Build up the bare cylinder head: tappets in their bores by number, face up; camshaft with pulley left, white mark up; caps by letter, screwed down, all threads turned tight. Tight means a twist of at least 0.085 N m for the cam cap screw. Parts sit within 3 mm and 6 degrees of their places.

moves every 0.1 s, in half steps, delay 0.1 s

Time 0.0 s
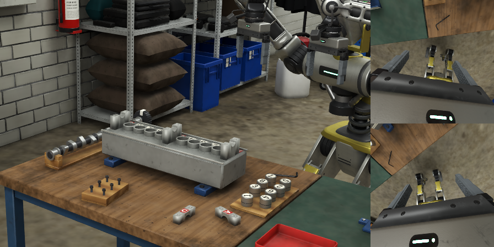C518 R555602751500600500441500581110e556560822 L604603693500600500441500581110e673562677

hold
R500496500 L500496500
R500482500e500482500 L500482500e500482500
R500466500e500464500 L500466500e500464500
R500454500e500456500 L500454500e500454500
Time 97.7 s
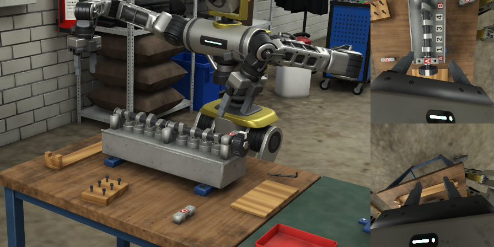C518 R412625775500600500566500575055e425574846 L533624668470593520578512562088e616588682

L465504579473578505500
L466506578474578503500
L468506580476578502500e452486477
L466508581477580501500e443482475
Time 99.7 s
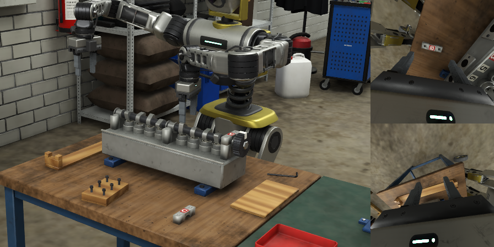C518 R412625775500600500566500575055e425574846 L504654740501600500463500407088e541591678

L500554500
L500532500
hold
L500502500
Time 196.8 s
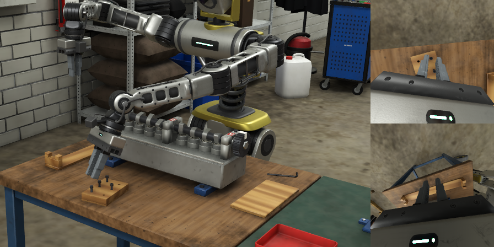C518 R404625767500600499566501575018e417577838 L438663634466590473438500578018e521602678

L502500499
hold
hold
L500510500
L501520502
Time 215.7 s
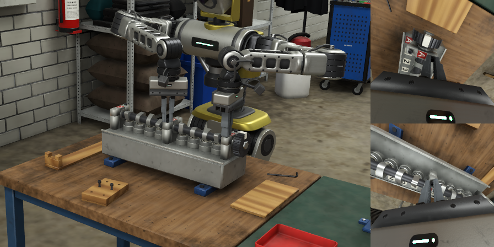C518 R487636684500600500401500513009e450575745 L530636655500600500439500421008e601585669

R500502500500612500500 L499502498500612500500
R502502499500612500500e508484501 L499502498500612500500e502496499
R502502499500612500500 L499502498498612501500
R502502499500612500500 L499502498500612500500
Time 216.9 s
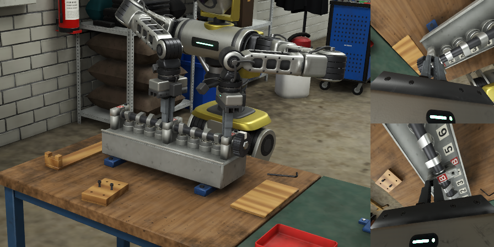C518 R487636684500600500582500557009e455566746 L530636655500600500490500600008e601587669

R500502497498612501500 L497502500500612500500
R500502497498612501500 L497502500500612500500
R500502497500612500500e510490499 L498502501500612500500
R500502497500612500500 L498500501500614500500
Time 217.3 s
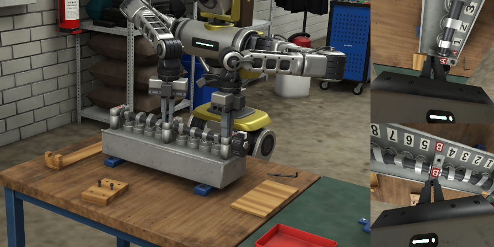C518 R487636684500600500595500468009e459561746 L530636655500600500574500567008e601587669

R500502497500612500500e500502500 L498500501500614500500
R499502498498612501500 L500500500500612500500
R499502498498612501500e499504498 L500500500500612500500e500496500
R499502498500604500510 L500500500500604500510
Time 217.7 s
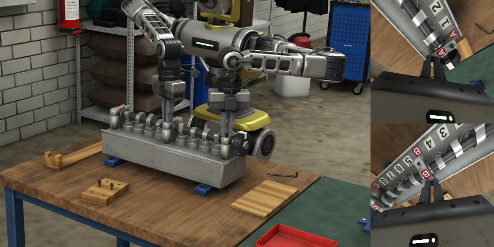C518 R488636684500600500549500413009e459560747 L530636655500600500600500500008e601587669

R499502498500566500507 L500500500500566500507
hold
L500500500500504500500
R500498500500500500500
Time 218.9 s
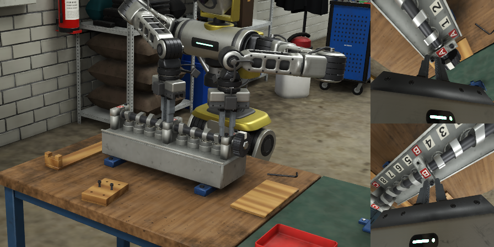C518 R487636683500600500573500432016e456565746 L530636655500600500595500530015e601586669

R500500500500396500500 L500500500501394502500
R500500500500394500500 L500500500501394502500
R500500500500394500500 L500500500500394500500e497494500
R500500500500394500500 L500500500500394500500
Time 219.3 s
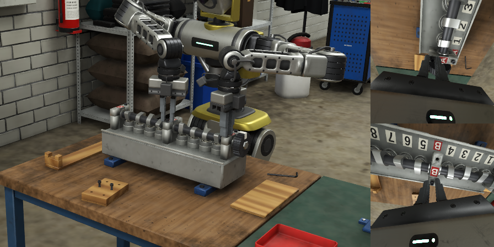C518 R488636684500600500600500493016e454568746 L530636655500600500555500584015e601587669

R500500500500394500500 L500500500500394500500
R500500500500396500500 L500500500500394500500
R500500500502396499500 L500500500500394500500
R500500500500394500500 L500500500500394500500e501492502
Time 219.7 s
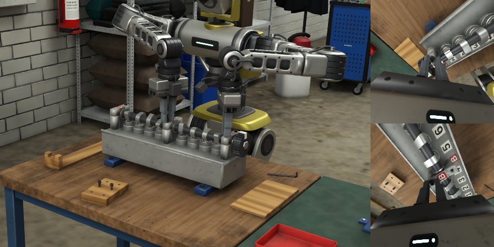C518 R487636684500600500569500573016e451572745 L530636655500600500470500595015e601586669

R500500500500394500500 L500500500500394500500
R500500500500394500500 L500500500500394500500
R499500498500396500500e499506498 L500500500500394500500
R500502500500396500500 L500500500501394502500
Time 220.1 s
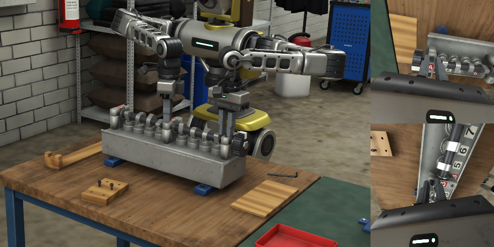C518 R487636684500600500507500600016e450575745 L530636655500600500416500554015e601585669

R501500502500394500500 L500500500501394502500
R500500500500394500500 L502500499500394500500
R500500500500394500500 L500500500500394500500
R500500500500394500500 L500500500500394500500e497494500
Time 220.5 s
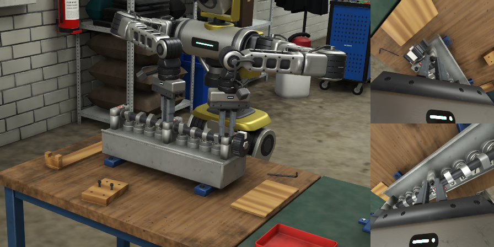C518 R487636684500600500435500576016e450577745 L530636655500600500402500479015e601586669

R500500500500394500500 L500500500500394500500
R500500500500396500500 L500500500500394500500
R500502500500396500500 L500502500500394500500
R500500500500402500500 L500500500500400500500
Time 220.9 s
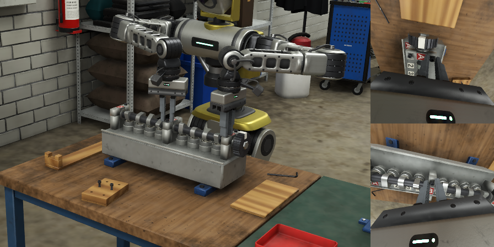C518 R487636684500600500400500507016e449579745 L530636655500600500446500416015e601585669

R500500500500438500500 L500500500500438500500
R500500500500476500500 L500500500500478500500
hold
hold
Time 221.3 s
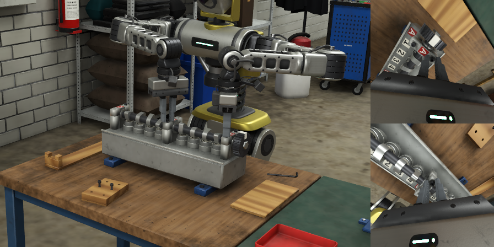C518 R487636684500600500408500461016e449580745 L530636655500600500491500400015e601586669

R500500500500502500485 L500500500500500500485
hold
hold
hold
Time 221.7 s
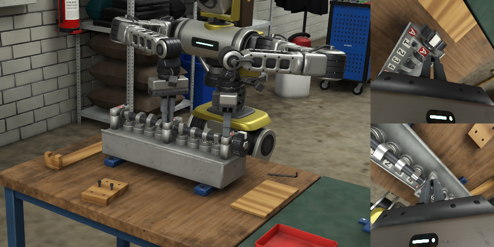C518 R487636684501600500408500461009e449580745 L530636655500600500491500400009e601586669

R500500500501508502500 L500500500500508500500
R500500500501546502500 L500500500500546500500e501492502
R500500500500588500500 L500500500500588500500
R500500500500608500500e501488502 L500500500500608500500
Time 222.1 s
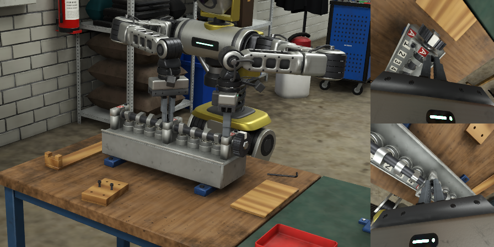C518 R487636684500600500403500475009e449580745 L530636655500600500477500403009e601585669

R500500500500612500500 L500500500500612500500
R500500500498612501500 L500500500500612500500
R502500499500612500500 L499500498500612500500
R502500499500612500500 L499500498500614500500
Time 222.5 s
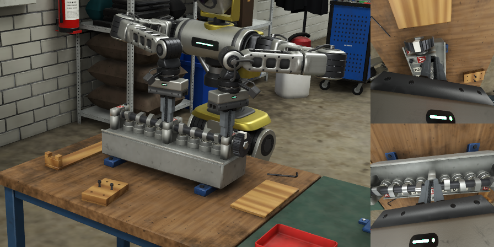C518 R487636684500600500415500553009e450578745 L530636655500600500413500450009e601585669

R502500499500612500500 L499500498500614500500
R502500499500612500500e507482502 L499500498500612500500e502496499
R502500499500612500500 L499500498500612500500
R502500499500612500500 L499500498500612500500
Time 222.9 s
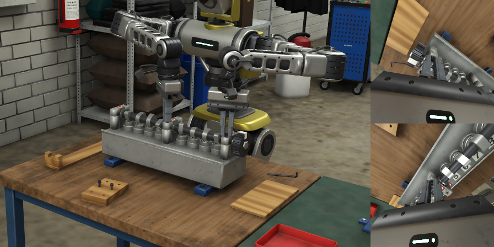C518 R487636684500600500482500598009e450575745 L530636655500600500405500531009e601586669

R502500499500612500500 L499500498500612500500
R502500499498612501500 L499500498500612500500
R502500499498612501500 L499500498500612500500e500496500
R500500497500612500500 L499498498500612500500
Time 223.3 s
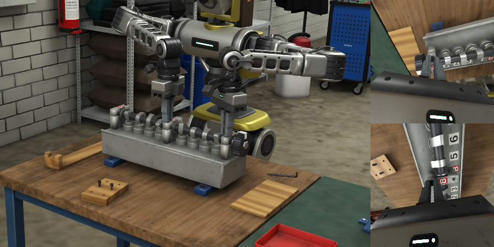C518 R487636684500600500561500579009e451572745 L530636655500600500459500591009e601587669

R500500497500612500500 L499498498500614500500
R500500497498614501500 L499498498500614500500
R500500497498614501500e513478502 L500498500500612500500
R500500497498612501500 L500498500500612500500
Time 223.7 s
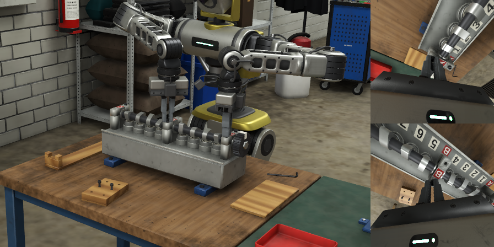C518 R487636684500600500600500508009e453569746 L530636655500600500541500591009e601587669

R500500497498612501500 L500498500500612500500e497496500
R500500497498612501500 L500498500500612500500
R500500497498612501500 L500498500500612500500
R499500498500612500500 L500498500500612500500
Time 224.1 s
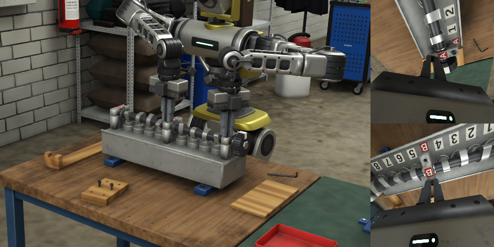C518 R488636684500600500573500431009e456565746 L530636655500600500595500532009e601586669

R499500498500612500500 L500498500500614500500e501494502
R499498498498612501500 L500498500500614500500
R499498498498614501500e511488501 L500498500500612500500
R499498498500614500500 L500498500500612500500
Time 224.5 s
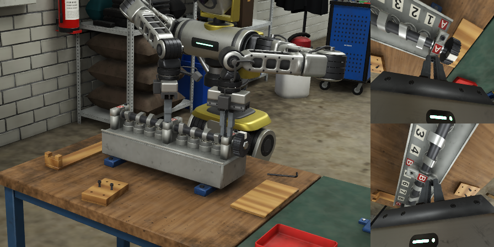C518 R488636684500600500498500400009e459561747 L530636655500600500587500450009e601586669

R499498498500604500510 L500498500500604500510
R499498498500566500506 L500498500500566500506
hold
R500500500500504500500
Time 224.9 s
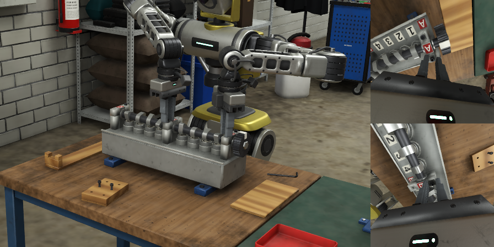C518 R487636683500600500433500426015e461559747 L530636655500600500534500406015e601587669

R501502502501492502500 L500502500500492500500
R501500502500452500500 L500500500500454500500
R500500500500410500500 L500500500500412500500
R497500500500392500500 L500500500500392500500
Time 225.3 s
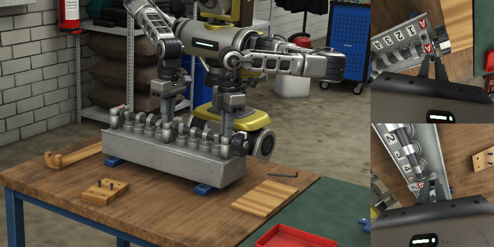C518 R488636683500600500452500412015e459560747 L530636655500600500554500416015e601587669

R500502500500388500500 L500500500500388500500e497494500
R500500500500388500500 L500500500500388500500
R500500500500388500500 L500500500500388500500
R500500500500388500500 L500500500500388500500
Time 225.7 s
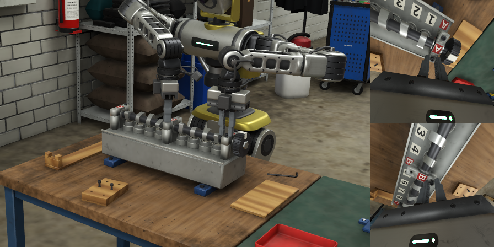C518 R487636683500600500522500403015e456564746 L530636655500600500596500473015e601586669

R500500500500388500500 L500500500500388500500e500498500
R500500500500388500500 L500500500500388500500
R500500500500388500500 L500500500501386502500
R500500500500388500500 L500500500501386502500e501496502
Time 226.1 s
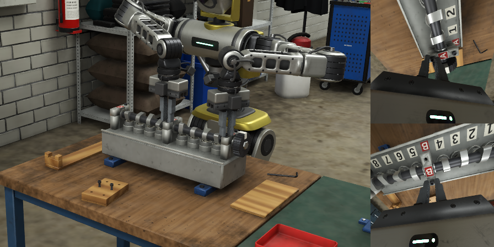C518 R487636683500600500592500460015e453569746 L530636655500600500579500562015e601587669

R500500500500388500500 L500500500500388500500
R500500500500388500500 L500500500500388500500
R500500500500388500500 L500500500500388500500
R500500500500388500500 L500500500500388500500
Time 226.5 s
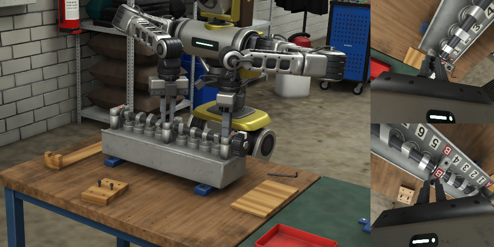C518 R487636683500600500595500532015e452572745 L530636655500600500517500599015e601586669

R500500500500388500500 L500500500500388500500e497494500
R500500500500386500500 L500500500501388502500
R500502500502386499500 L500500500501388502500
R502500499502388499500 L500500500500388500500
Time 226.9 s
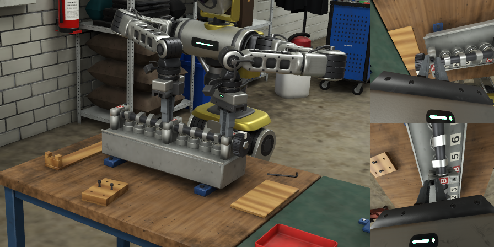C518 R487636684500600500540501592015e450575745 L530636655500600500439500579015e601586669

R500500500500388500500e500504500 L500500500500388500500e502492499
R501500502500388500500 L500500500500386500500
R500500500500388500500 L500500500500386500500
R500500500500388500500 L500500500500388500500
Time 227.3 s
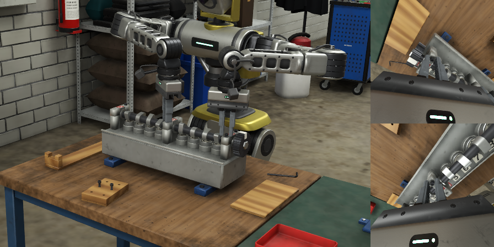C518 R487636684500600500459500591015e450577745 L530636655500600500400500507015e601585669

R500500500500388500500 L500500500501388502500
R500500500500388500500 L500500500501388502500
R500500500500388500500 L500500500500388500500e497494500
R500500500500386500500 L500500500500388500500
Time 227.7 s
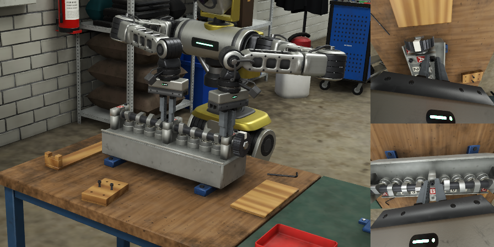C518 R487636684500600500405500531015e449579745 L530636655500600500428500431015e601586669

R500500500500394500500 L500498500500396500500
R500500500500434500500 L501500502500434500500
R500500500500476500500 L500502500500476500500
L500500500500496500500
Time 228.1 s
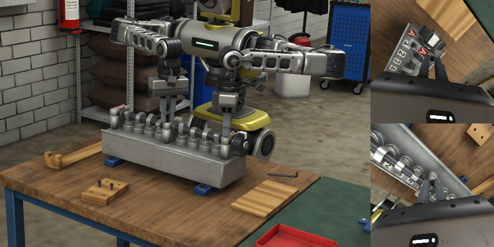C518 R487636683500600500407500462015e449581745 L530636655500600500489500401015e601585669

hold
R500500500500500500485 L500500500500500500485
hold
hold
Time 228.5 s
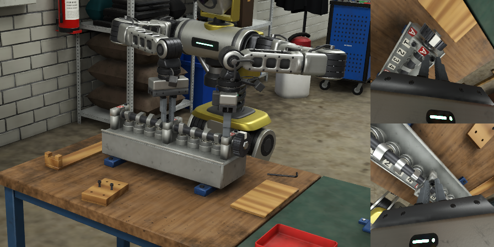C518 R487636684500600500408500460009e449581745 L530636655500600500491500400009e601585669

hold
R500500500500508500500 L500500500500508500500
R500500500500548500500 L500500500500546500500
R500500500500588500500 L500500500500588500500
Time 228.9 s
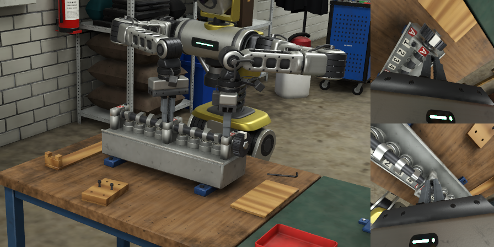C518 R487636684500600500407500462009e449581745 L530636655500600500489500401008e601585669

R500500500500608500500 L500500500500608500500e497496500
R500500500500612500500 L500500500500612500500
R500500500500612500500 L499500498500612500500
R502500499500612500500e504484502 L499500498500612500500
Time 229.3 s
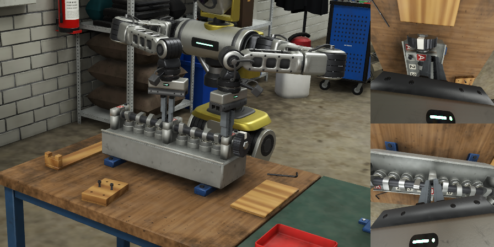C518 R487636684500600500406500534009e449580745 L530636655500600500425500433008e601585669

R502500499500612500500 L499500498498612501500
R502500499500612500500 L499500498498612501500
R502500499500612500500 L499500498500612500500e500496500
R502500499500612500500 L499500498500614500500
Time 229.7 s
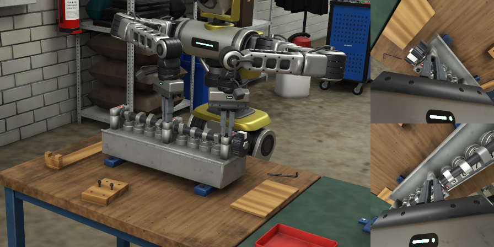C518 R487636684500600500462500592009e450577745 L530636655500600500401500510008e601586669

R502500499500612500500 L499500498500614500500
R502500499500612500500 L499500498500612500500
R502500499500612500500 L499500498500612500500
R502500499500612500500 L499500498500612500500e500498500
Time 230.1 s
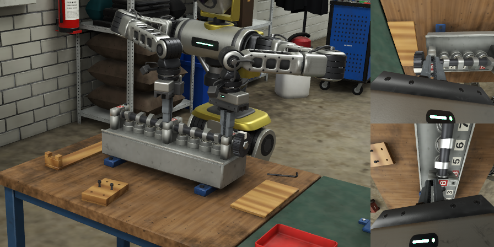C518 R487636684500600500543500590009e450575745 L530636655500600500441500581008e601586669

R500500497500612500500 L499500498500612500500
R500500497500612500500 L499500498500612500500
R500500497498612501500e511478501 L499500498500612500500
R500500497498612501500 L499500498500612500500
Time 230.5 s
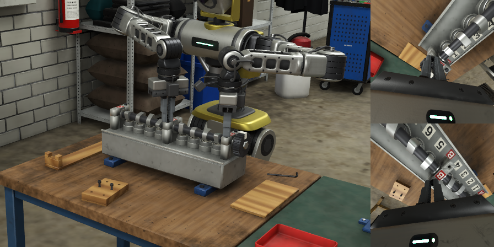C518 R487636684500600500598500519009e452571746 L530636655500600500530500595008e601587669

R500500497498612501500 L500500500501612502500e501496502
R500500497500614500500 L500500500500612500500
R500500497500612500500 L500500500500614500500
R500500497498612501500 L500500500500614500500
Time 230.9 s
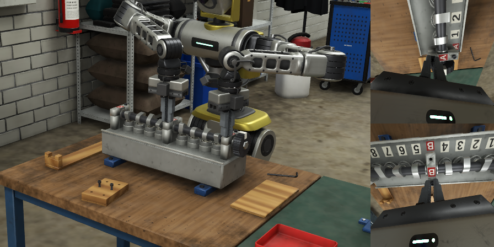C518 R488636684500600500580500440009e454567746 L530636655500600500591500542008e601587669

R499500498498612501500 L500500500500612500500
R499498498500612500500 L500498500500612500500e497496500
R499498498500612500500 L500498500500612500500
R499498498501612502500 L500498500500612500500
